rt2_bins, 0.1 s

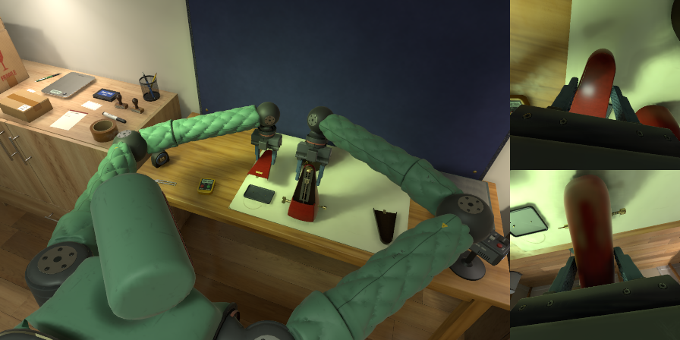R 713 -166 162, -43 -1 -90, 2 -100 0, 62. L 842 34 84, -5 0 -100, 0 -100 0, 56. Base. Camera -136 -300 999, 68 26 -69, 36 -93 0

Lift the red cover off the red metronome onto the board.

0 128 128 128 128 128 128 134 135 128 117 128 135 128 148 128 128 128
